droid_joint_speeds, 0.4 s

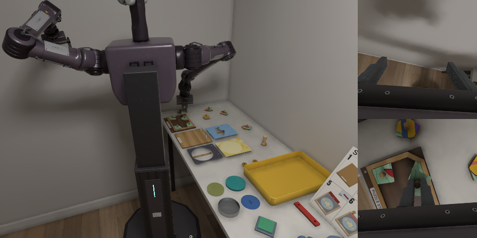R joints 84 49 -124 108 -41 -30 -40, 456 -212 909, 33 1 -94, 0 -100 -1, 10. L joints 56 136 -24 126 -72 28 -48, 335 482 1377, 54 15 -83, 37 -92 8, 110. Torso joints 876. Base. Camera -1051 -100 1668, 87 -4 -48, -7 -100 -4

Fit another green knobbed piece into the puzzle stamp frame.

[-0.08, -0.14, 0.02, 0.05, 0.14, 0.04, -0.58, 1.00, -0.01, 0.00, 0.01, -0.01, 0.00, 0.01, 0.00, 0.00, -0.003, 0.000, 0.000, 0.000]
